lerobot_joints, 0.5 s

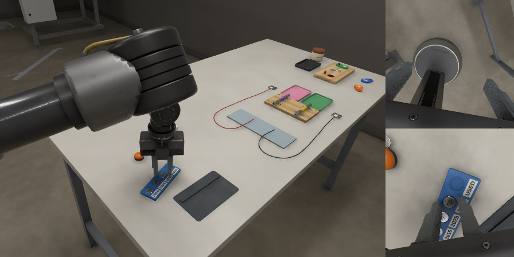R joints -37 111 10 96 -59 13 108, 392 -622 28, 0 0 -100, 0 -100 0, 26. L joints 155 -8 -120 101 -32 55 -148, 384 -53 317, 0 0 -100, 0 -100 0, 110. Torso joints 641. Camera -176 -626 581, 81 -10 -58, -9 -99 5
{"right_j1.pos": -36.7, "right_j2.pos": 110.8, "right_j3.pos": 9.5, "right_j4.pos": 96.1, "right_j5.pos": -59.4, "right_j6.pos": 13.4, "right_j7.pos": 108.3, "right_grip.pos": 24, "left_j1.pos": 155.1, "left_j2.pos": -8.2, "left_j3.pos": -120.0, "left_j4.pos": 100.7, "left_j5.pos": -31.8, "left_j6.pos": 55.4, "left_j7.pos": -148.3, "left_grip.pos": 100, "t1.pos": 641.4}

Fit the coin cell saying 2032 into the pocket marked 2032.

{"right_j1.pos": -19.0, "right_j2.pos": 112.1, "right_j3.pos": 3.5, "right_j4.pos": 99.7, "right_j5.pos": -69.8, "right_j6.pos": 17.7, "right_j7.pos": 107.3, "right_grip.pos": 55, "left_j1.pos": 155.1, "left_j2.pos": -8.2, "left_j3.pos": -120.1, "left_j4.pos": 100.7, "left_j5.pos": -31.8, "left_j6.pos": 55.3, "left_j7.pos": -148.3, "left_grip.pos": 100, "t1.pos": 641.9}
